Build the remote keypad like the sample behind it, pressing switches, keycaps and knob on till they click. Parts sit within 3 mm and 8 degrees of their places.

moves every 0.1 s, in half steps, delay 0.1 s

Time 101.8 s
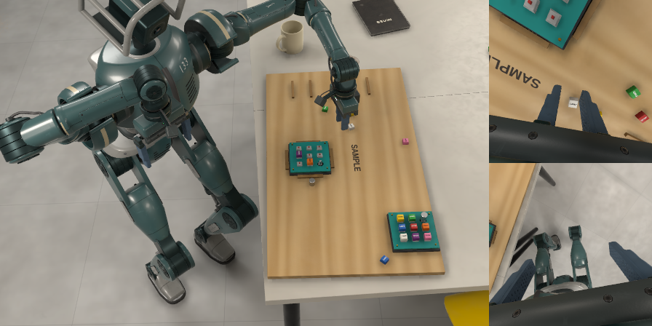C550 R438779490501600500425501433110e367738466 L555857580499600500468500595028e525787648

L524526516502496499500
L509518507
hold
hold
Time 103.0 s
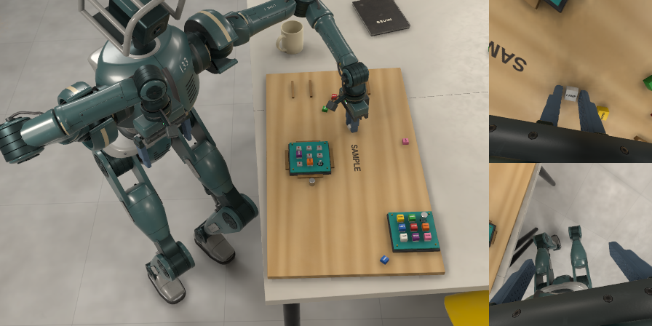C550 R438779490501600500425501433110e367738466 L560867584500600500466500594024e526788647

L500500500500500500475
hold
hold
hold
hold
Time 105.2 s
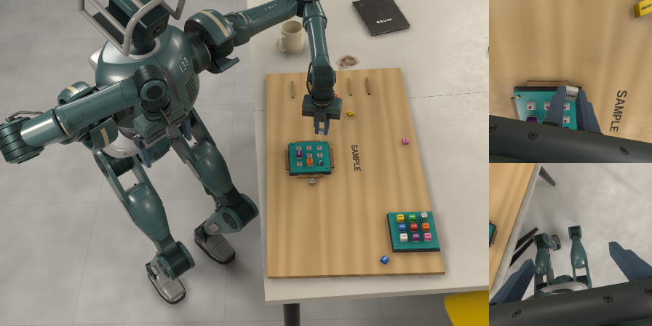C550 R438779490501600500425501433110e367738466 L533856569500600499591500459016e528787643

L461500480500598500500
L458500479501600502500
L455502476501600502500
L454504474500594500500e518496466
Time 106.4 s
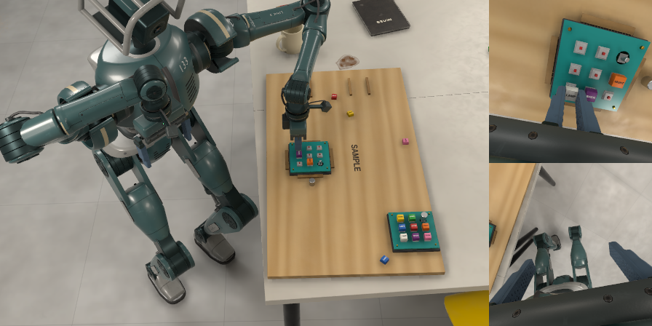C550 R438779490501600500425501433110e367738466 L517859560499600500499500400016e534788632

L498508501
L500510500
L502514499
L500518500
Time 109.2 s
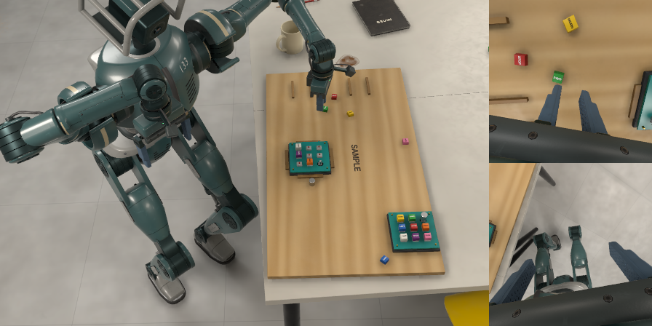C550 R438779490501600500425501433110e367738466 L539858603500600499469499405027e504787668

L509520516
hold
hold
hold
L500500500
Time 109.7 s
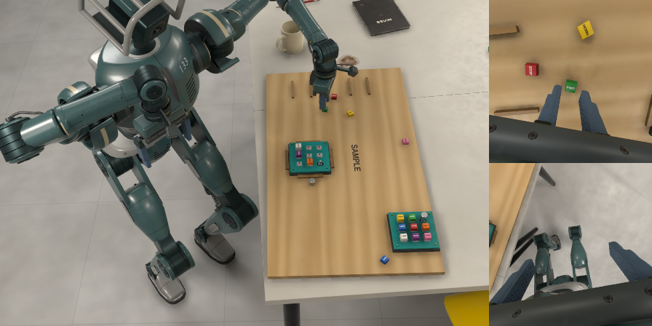C550 R438779490501600500425501433110e367738466 L540861605500600500467500406027e504787668

L500502500500500500497
L502514499
L502526499
L500526500
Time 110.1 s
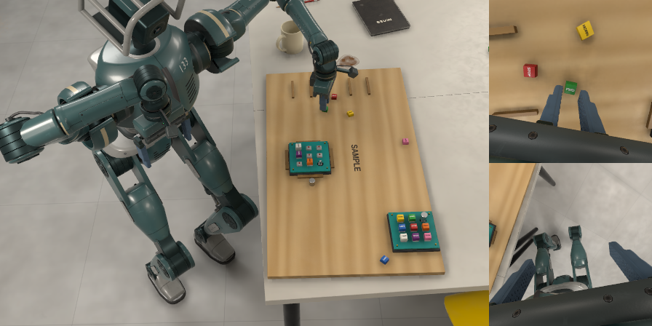C550 R438779490501600500425501433110e367738466 L540864605500600500467500406024e505787667

L500518500
L500510500
hold
hold
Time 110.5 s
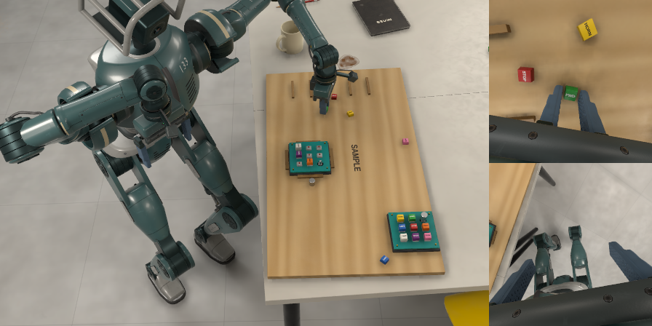C550 R438779490501600500425501433110e367738466 L540866605500600500467500406024e505787667

L500500500500500500475
hold
hold
hold
hold
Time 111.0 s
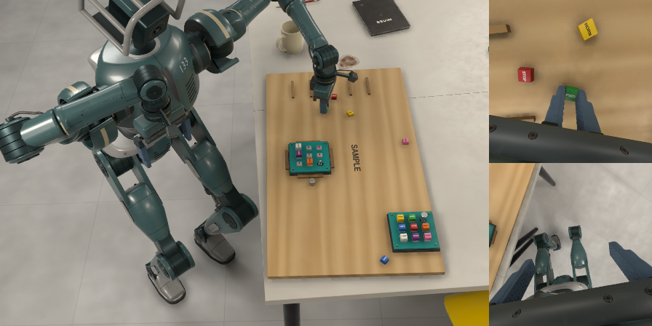C550 R438779490501600500425501433110e367738466 L540866605500600500467500406016e505787667

hold
L500478500
L499458498
L497456482500496500500
L492466462500492500500
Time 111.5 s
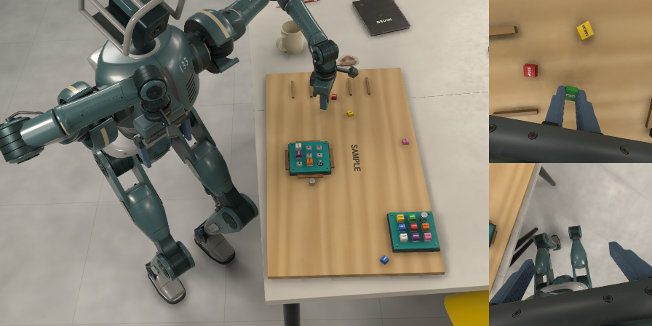C550 R438779490501600500425501433110e367738466 L540860604500600500468500405016e505787667

L489478433500488500500
L485486409500484500500
L483494394500480500500
L482498390500478500500
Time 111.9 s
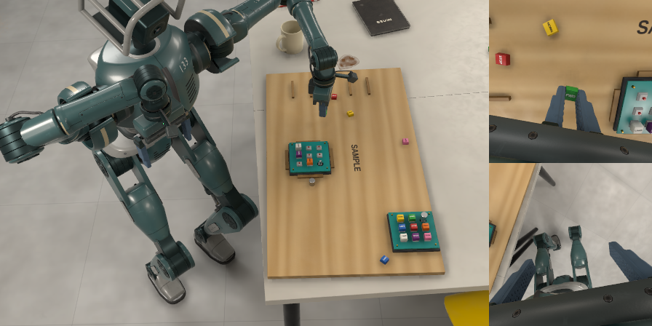C550 R438779490501600500425501433110e367738466 L537856585500600500480500402016e518787656

L482500390501478502500
L482500390501478502500
L484502400498482501500e553496406
L486504415498486501500
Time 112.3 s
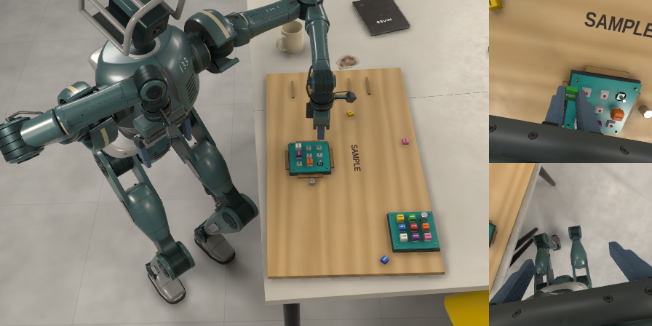C550 R438779490501600500425501433110e367738466 L534856562499600501495501400016e532787635

L489508439498490501500
L492514462
L497510484
L500504496
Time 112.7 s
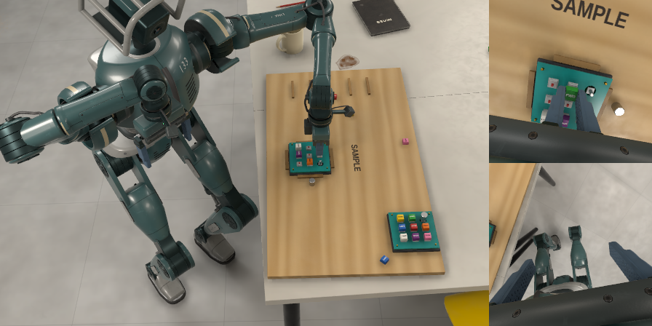C550 R438779490501600500425501433110e367738466 L532859552498600500499500400016e536787626

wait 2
L500502500
L500506500501500497500
L500510500
L500512500
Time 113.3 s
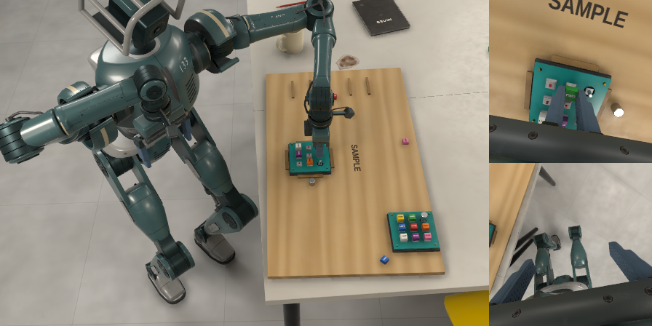C550 R438779490501600500425501433110e367738466 L532859552499600500499500400016e536788625

L501514502
L500518500
L500524500
L499530503
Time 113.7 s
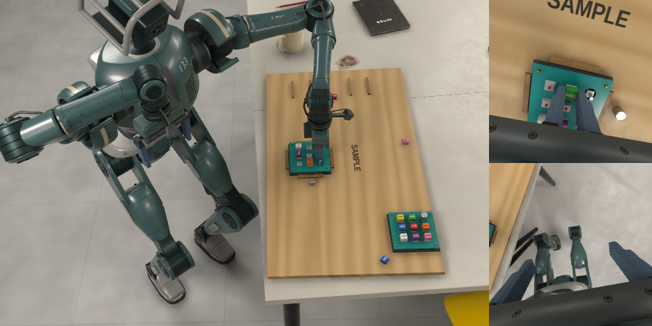C550 R437779490501600500426501433110e367738466 L532861552500600500499500400016e536788625

L501530502
hold
hold
L500516500
L500504500501500502510
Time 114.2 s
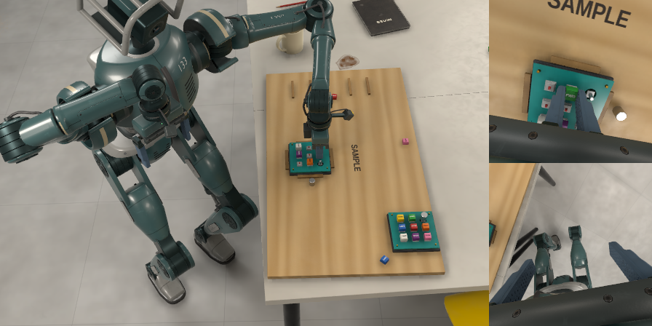C550 R437779490501600500425501433110e367738466 L532861552500600500499500400016e536788625

L500502500501500502505
L500496500
L498478501
L502466504498500501507
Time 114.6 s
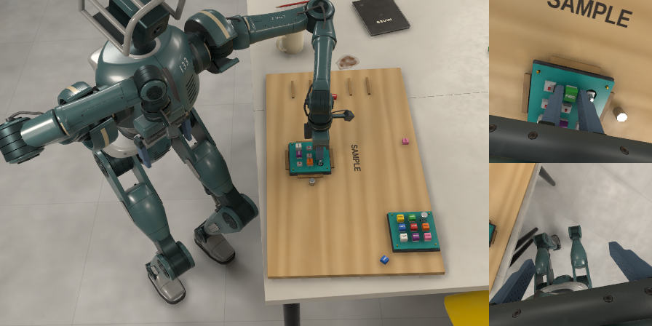C550 R438779490501600500425501433110e367738466 L532861552499600501499501400021e536788625

L513474521498496501500
L527488543500492500500
L540498563500486500500
L549500579500480500500
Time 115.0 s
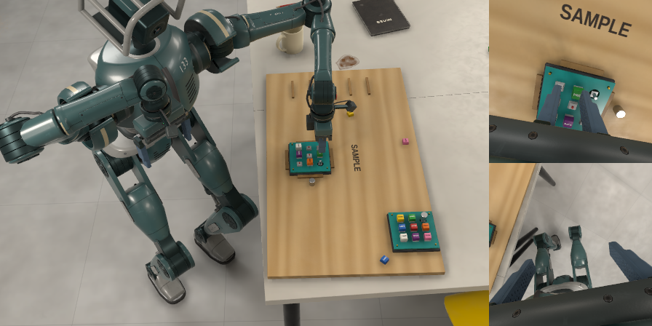C550 R438779490501600500425501433110e367738466 L536856559499600500504500400028e532787635

L555500589499476498500
L560500594501474497500
L560500596502474499500
L557502593500476500500
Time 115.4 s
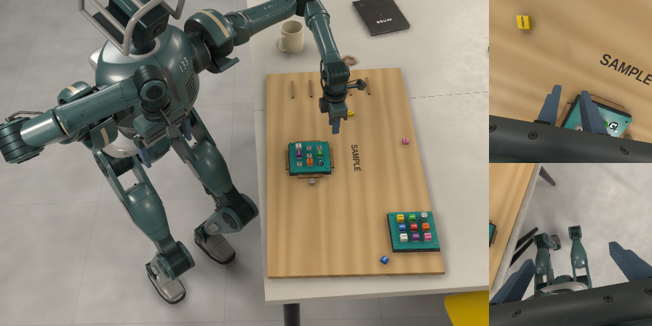C550 R438779490501600500425501433110e367738466 L548856579500600500522500402028e523787650

L553506584500478500500
L545512570500484500500e472504527
L530520546502490499500e484506513
L515524524e493504505
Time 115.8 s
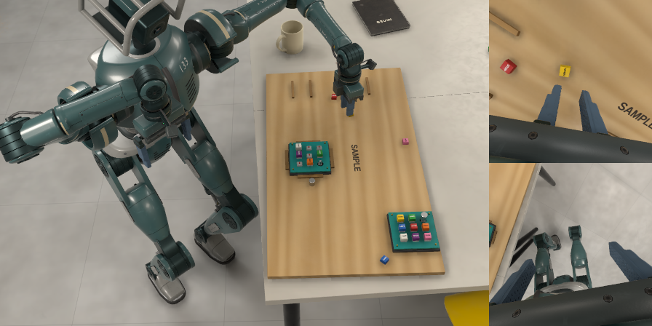C550 R438779490501600500425501433110e367739466 L559858596500600500536500407028e517787657

L507518510
hold
hold
hold
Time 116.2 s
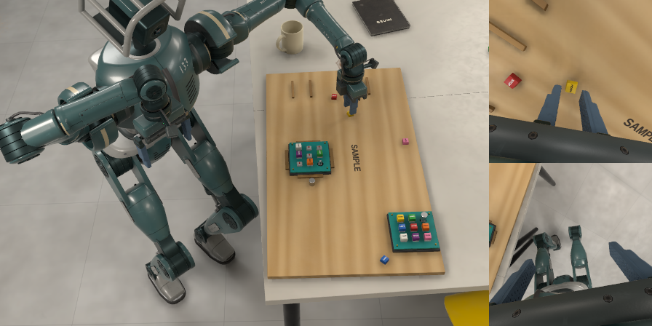C550 R438779490501600500425501433110e367739466 L560861598500600500537500407028e517787657

L500514500500500500497
L500528500
L500528500
L501520497
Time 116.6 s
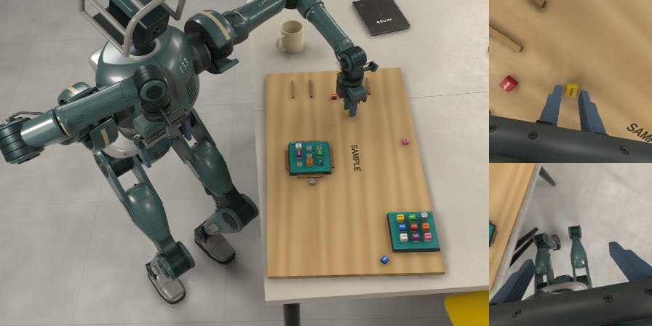C550 R438779490501600500425501433110e367739466 L560865598500600500537500407025e518787656

hold
L500504500
hold
L500500500497500499475
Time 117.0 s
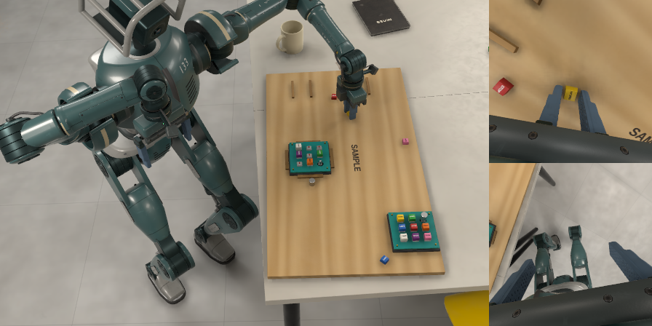C550 R438779490501600500425501433110e367739466 L560867598500600500537500407025e519788656

hold
L498500501500500500500
hold
L500500500
hold
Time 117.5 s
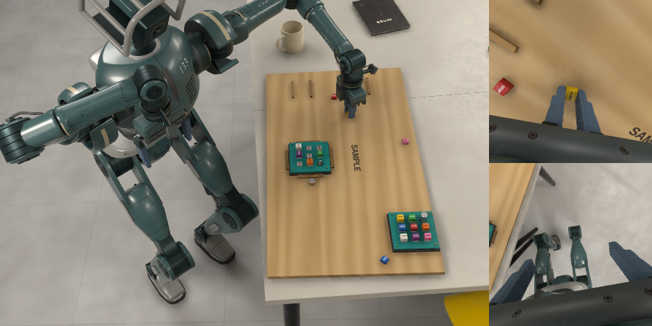C550 R438779490501600500425501433110e367739466 L560866598500600500537500407016e518787656

hold
L500478500
L497458497500498500500
L486454482500484500500
L473462462500464500500
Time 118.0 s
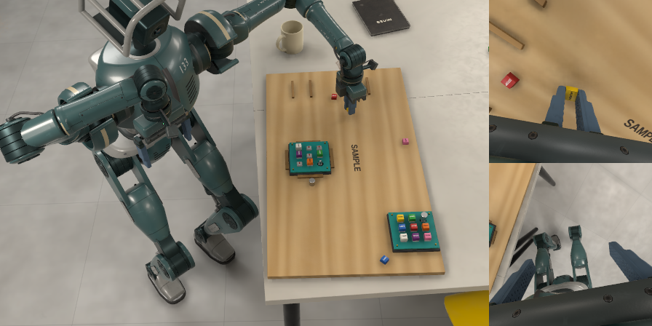C550 R438779490501600500425501433110e367739466 L559860596500600500541500409016e517787657

L455476434500440500500
L441490417500420500500
L435498413500412500500
L435500413498410501500e543498447
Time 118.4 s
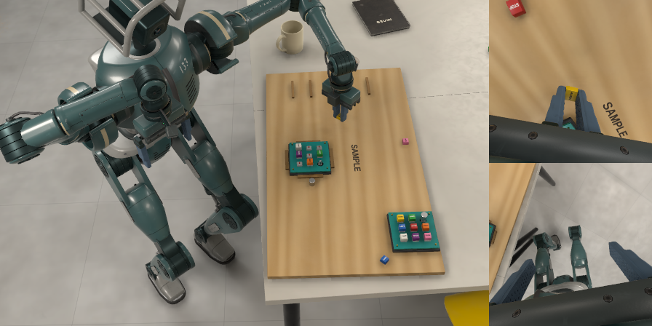C550 R438779490501600500425501433110e367739466 L547856580501600500582500443016e523788650

L437500414498414501500e543494438
L441502417498424501500e543496432
L453510435498446501500e531500441
L469514457498470501500
